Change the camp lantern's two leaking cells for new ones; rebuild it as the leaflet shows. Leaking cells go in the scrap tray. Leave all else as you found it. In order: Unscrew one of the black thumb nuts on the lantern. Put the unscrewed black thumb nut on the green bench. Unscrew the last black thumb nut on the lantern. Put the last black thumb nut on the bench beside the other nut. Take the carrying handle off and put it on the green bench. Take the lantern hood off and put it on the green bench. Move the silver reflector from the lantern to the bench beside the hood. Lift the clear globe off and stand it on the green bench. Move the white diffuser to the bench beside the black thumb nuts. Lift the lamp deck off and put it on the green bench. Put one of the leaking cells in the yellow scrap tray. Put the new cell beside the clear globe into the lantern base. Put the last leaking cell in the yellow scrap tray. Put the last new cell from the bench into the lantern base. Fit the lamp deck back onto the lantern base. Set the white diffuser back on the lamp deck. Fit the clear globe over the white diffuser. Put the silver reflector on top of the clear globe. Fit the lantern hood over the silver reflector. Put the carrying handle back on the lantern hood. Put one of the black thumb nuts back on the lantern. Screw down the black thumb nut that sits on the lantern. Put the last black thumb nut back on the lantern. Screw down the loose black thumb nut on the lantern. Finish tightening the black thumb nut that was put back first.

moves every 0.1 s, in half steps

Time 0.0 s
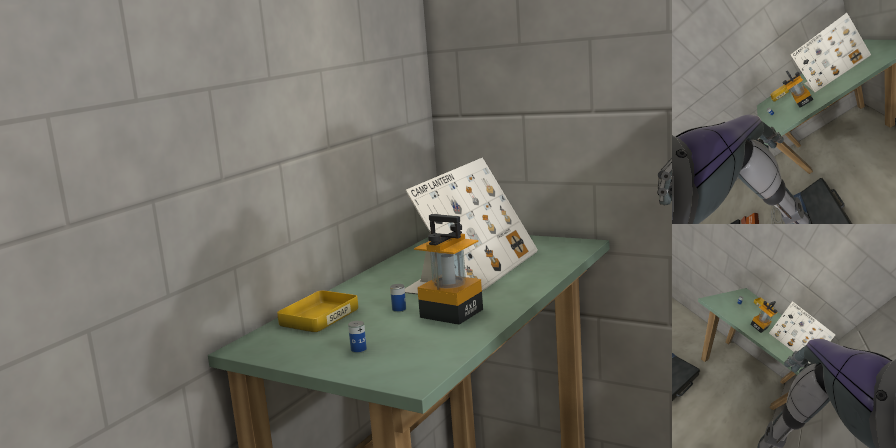C513 R705558634500600500415500553096t515488623i521606624m504606625r487607622e760534683 L649577569500600500585500447096t515512623i521394624m504394625r487393622e683549484

hold
R500496500e492502500 L500494500
R502484498e479500502 L502482500e511476498
R502468498e473492502 L502468498e517454497
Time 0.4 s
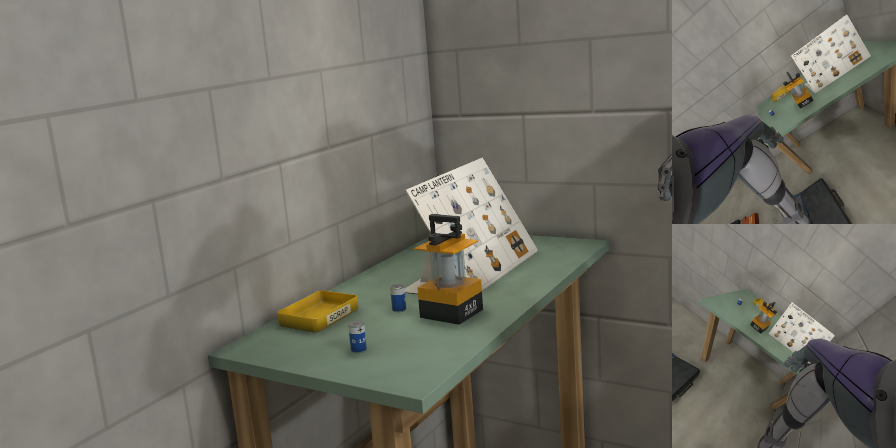C513 R705555634500600500415500553096t515488623i521606624m504606625r487607622e758535683 L649574569500600500585500447096t515512623i521394624m504394625r487393622e684547484

R502454498502500502500e474480499 L500456498502500502500e519442496
R502444498e478470495 L500444500e521434498
R502448498e489466494 L502446498e518434500
R500452500e499462494 L502450498e518436500
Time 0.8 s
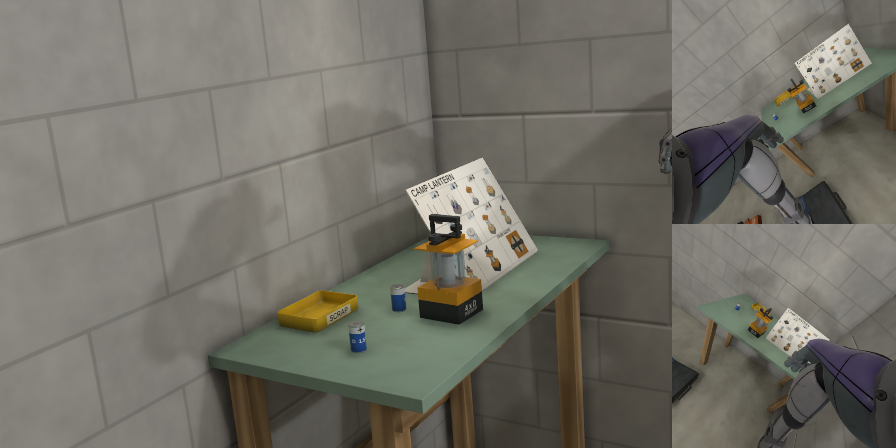C513 R705545633499600501415499553096t515488623i521606624m504606625r487607622e754529683 L649564568499600501585501447096t515512623i521394624m504394625r487393622e688533483

R500456500e503462495 L500456498e516440499
R502460498e505464495 L500460500e515444499
R502460498e507464495 L500460500e515444499
R500462500e507464495 L502460500502500502500e515444499
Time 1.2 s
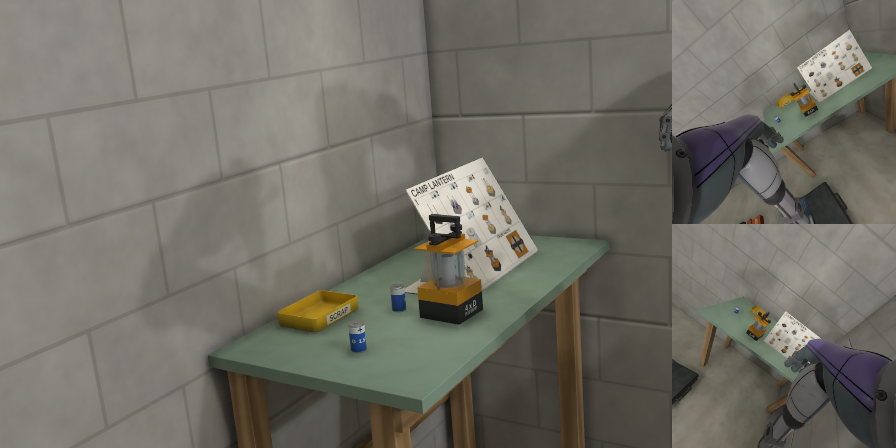C513 R706535633499600501415499553096t515488623i521606624m504606625r487607622e755520681 L649555568499600501585501447096t515512623i521394624m504394625r487393622e692521483

R500462500502500502500e509466496 L502462500e516440499
R500462500e508468493 L500462500500500500500e518436502
R498464502500500500500e508472493 L498466500e515436505
R495476503498500498500e511476494 L496478501498500498500e513436507
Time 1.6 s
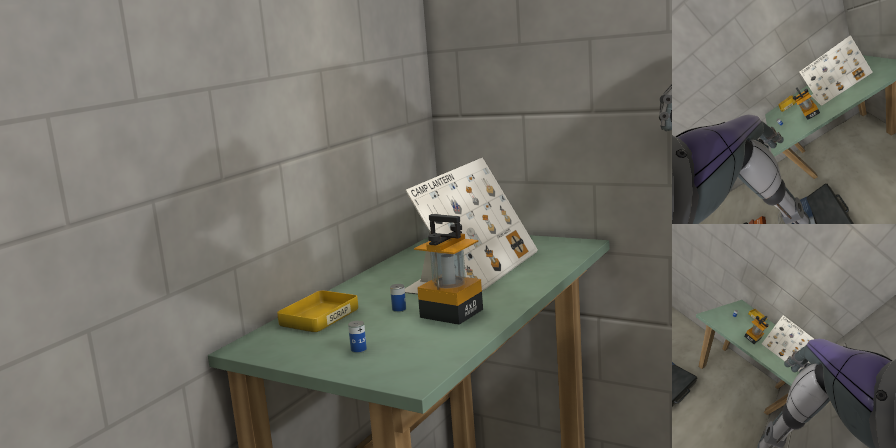C513 R705526633498600501415498553096t515488623i521606624m504606625r487607622e757513680 L649546568499600501585501447096t515512623i521394624m504394625r487393622e696507484

R493492505498500498500e511488498 L495492503498500498500e509452508
R493506505498500498500 L495506503
hold
hold
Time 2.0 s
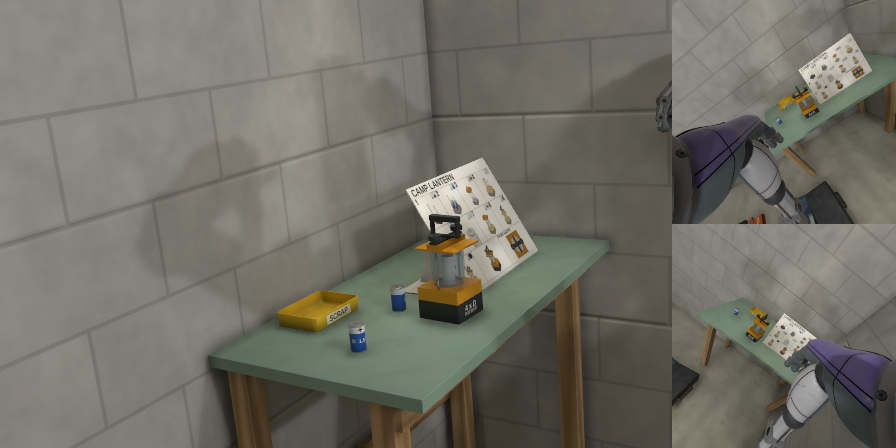C513 R704527634500600500415500553096t515488623i521606624m504606625r487607622e758512680 L648546569500600500585500447096t515512623i521394624m504394625r487393622e696501485

L502494498
L502496498500500500500
L500498500 B500502500
B500507500
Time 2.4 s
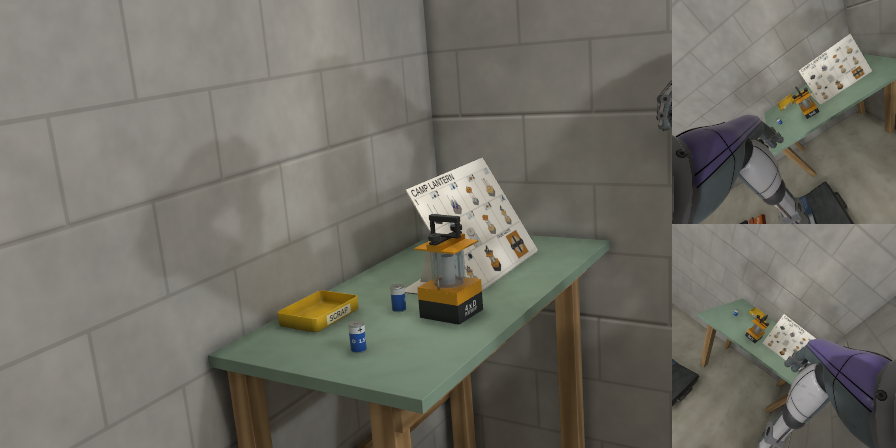C513 R704526634500600500415500553096t515488623i521606624m504606625r487607622e757512679 L648546569500600500585500447096t515512623i521394624m504394625r487393622e696501485

B501513500
B501520500
B501526500
B501530499
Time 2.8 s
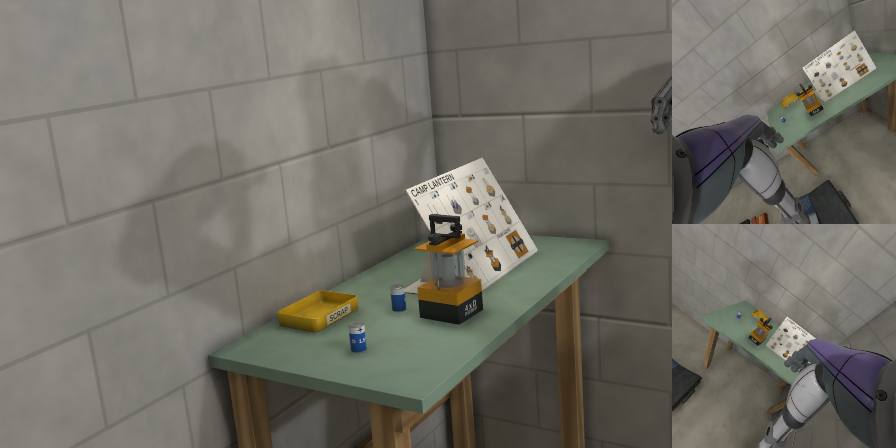C513 R700526627500600500415500553096t515488623i521606624m504606625r487607622e753512673 L644546562500600500585500447096t515512623i521394624m504394625r487393622e692501478

B502532499
R500500500 B502533499
B502533500
B501531500
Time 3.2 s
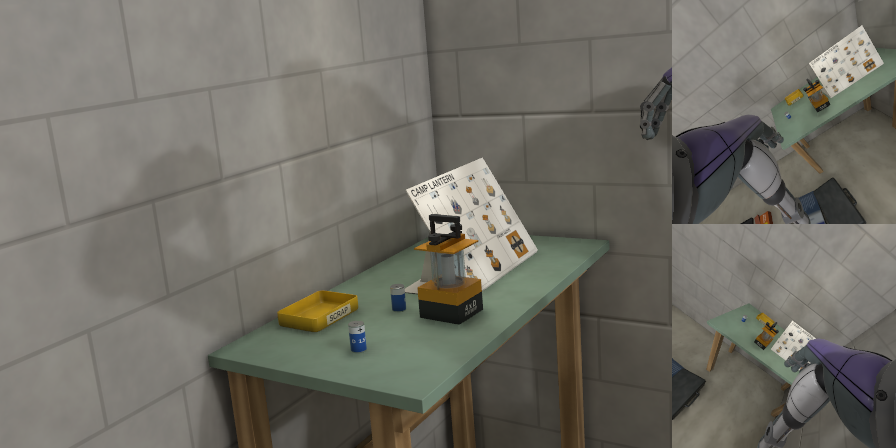C513 R690526614500600500415500553096t515488623i521606624m504606625r487607622e745512661 L634546549500600500584500447096t515512623i521394624m504394625r487393622e683501466

B501526500
B501520500
B501514500
B500507500
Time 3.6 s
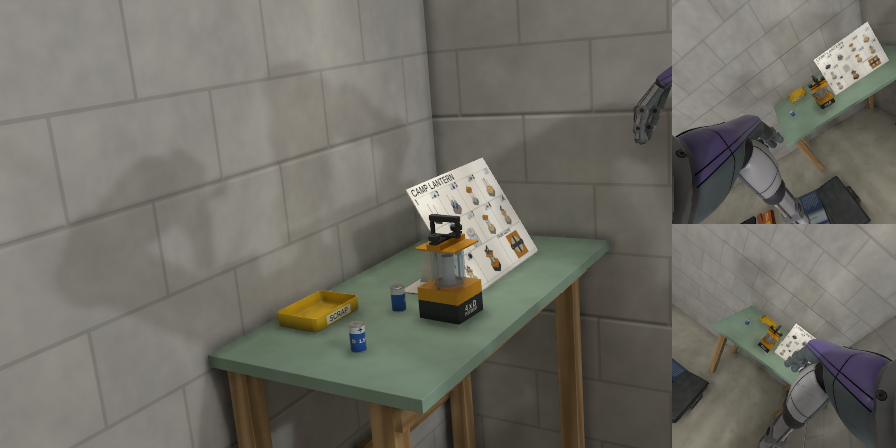C513 R686526607500600500415500553096t515488623i521606624m504606625r487607622e739512653 L630546542500600500584500446096t515512623i521394624m504394625r487393622e678501459

hold
hold
L503498503
hold
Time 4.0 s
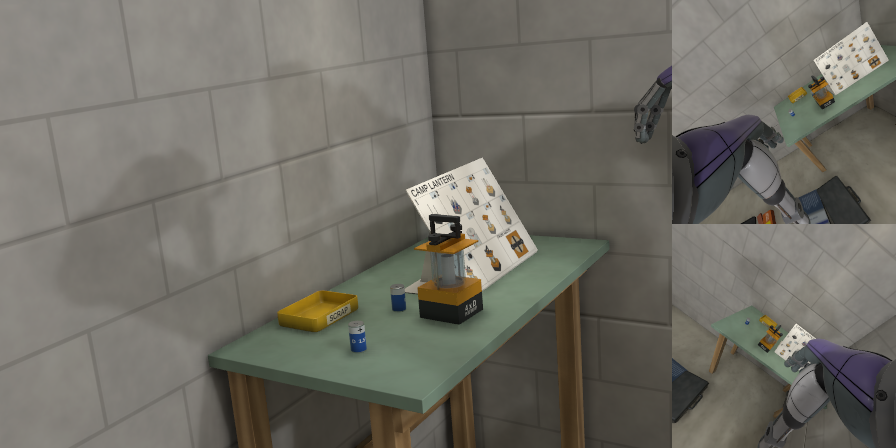C513 R686526608500600500415500553096t515488623i521606624m504606625r487607622e739512653 L630546543500600500584500446096t515512623i521394624m504394625r487393622e678501458

hold
hold
hold
hold
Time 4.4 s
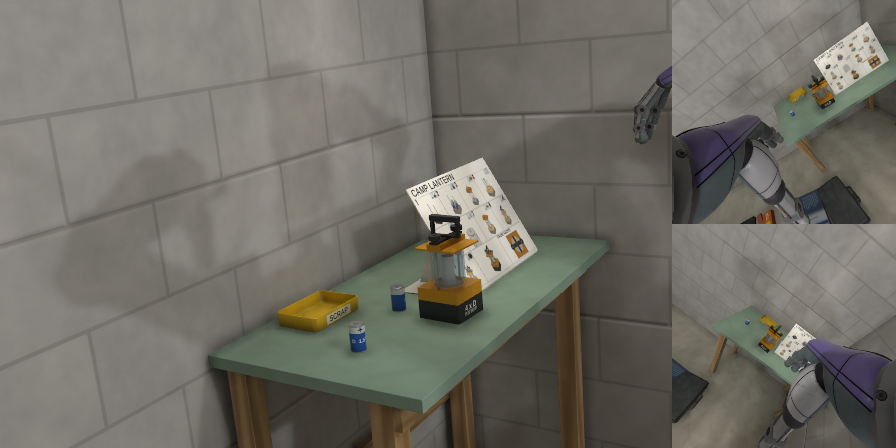C513 R686526607500600500415500553096t515488623i521606624m504606625r487607622e739512653 L630546542500600500584500446096t515512623i521394624m504394625r487393622e678501458

hold
hold
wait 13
R510492510500498500500e520492504
R522484523500494500500e547486512
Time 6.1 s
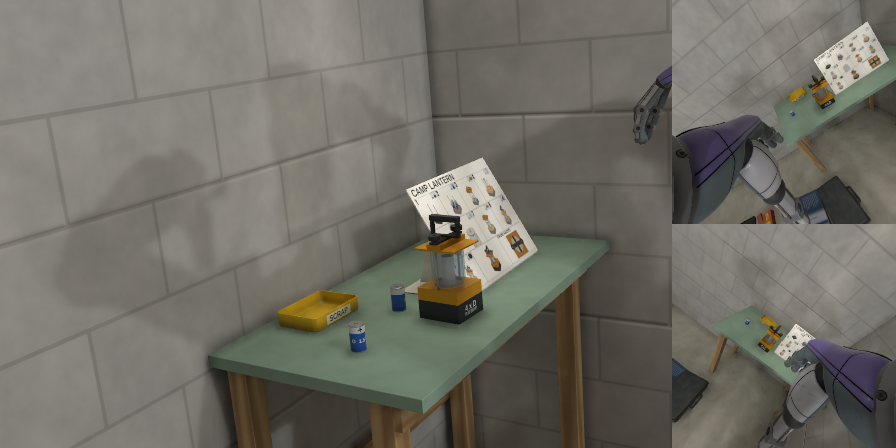C513 R687525609500600500415500552096t515488623i521606624m504606625r487607622e741511654 L630546542500600500584500447096t515512623i521394624m504394625r487393622e678501458

R540482541500490500500e583486524
R555486557500486500500e608494529
R564488567500484500500e619508527 Le502494500
R565490569500484500500e607526525 Le500504500
